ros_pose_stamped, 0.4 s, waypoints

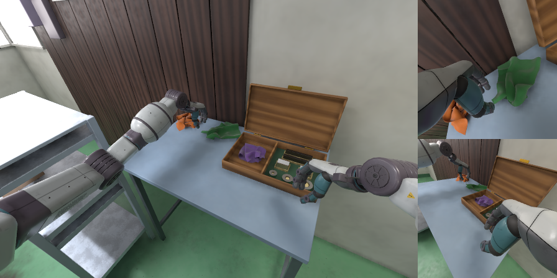R 710 -223 1012, -19 33 -93, 87 49 0, 34, tips 21 31 153, 30 85 154, 6 85 154. L 1007 376 934, 9 -1 -100, -100 1 -9, 38, tips 21 -29 153, 30 -87 155, 6 -87 154. Base. Camera 239 -205 1554, 65 45 -61, 52 -85 -8
right_pose: {position: {x: 0.7099, y: -0.2229, z: 1.0124}, orientation: {x: -0.495, y: -0.847, z: -0.098, w: 0.167}}
right_gripper: {position: 0.0340}
right_thumb: {thumb_x: 0.0214, thumb_y: 0.0307, thumb_z: 0.1530}
right_index: {index_x: 0.0296, index_y: 0.0851, index_z: 0.1542}
right_middle: {middle_x: 0.0060, middle_y: 0.0851, middle_z: 0.1542}
left_pose: {position: {x: 1.0069, y: 0.3756, z: 0.9343}, orientation: {x: -0.703, y: 0.709, z: -0.036, w: 0.026}}
left_gripper: {position: 0.0376}
left_thumb: {thumb_x: 0.0212, thumb_y: -0.0291, thumb_z: 0.1529}
left_index: {index_x: 0.0296, index_y: -0.0872, index_z: 0.1546}
left_middle: {middle_x: 0.0059, middle_y: -0.0871, middle_z: 0.1542}
base: {forward: 0.0000, left: 0.0000, turn_left: 0.000}

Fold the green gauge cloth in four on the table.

right_pose: {position: {x: 0.7095, y: -0.2225, z: 1.0126}, orientation: {x: -0.495, y: -0.847, z: -0.098, w: 0.167}}
right_gripper: {position: 0.0350}
right_thumb: {thumb_x: 0.0214, thumb_y: 0.0308, thumb_z: 0.1530}
right_index: {index_x: 0.0296, index_y: 0.0852, index_z: 0.1542}
right_middle: {middle_x: 0.0060, middle_y: 0.0851, middle_z: 0.1543}
left_pose: {position: {x: 1.0218, y: 0.3767, z: 0.8723}, orientation: {x: -0.706, y: 0.707, z: -0.035, w: 0.031}}
left_gripper: {position: 0.0374}
left_thumb: {thumb_x: 0.0214, thumb_y: -0.0294, thumb_z: 0.1529}
left_index: {index_x: 0.0296, index_y: -0.0868, index_z: 0.1546}
left_middle: {middle_x: 0.0059, middle_y: -0.0871, middle_z: 0.1541}
base: {forward: -0.0002, left: 0.0000, turn_left: 0.000}
